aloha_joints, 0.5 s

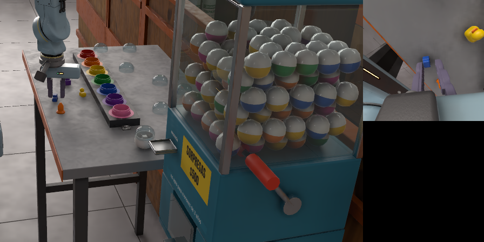R joints -18 30 4 145 -25 6 -31, 339 111 24, 0 0 -100, 96 -27 0, 22. Torso joints 541. Base. Camera 111 -1442 703, 34 83 -43, 94 -34 8
[-0.313, 0.521, 0.078, 2.535, -0.434, 0.112, -0.540, 0.31, 0.541, 0.000, 0.000, 0.000]

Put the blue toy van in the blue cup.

[-0.315, 0.522, 0.077, 2.534, -0.434, 0.111, -0.539, 0.15, 0.541, 0.000, 0.000, 0.000]
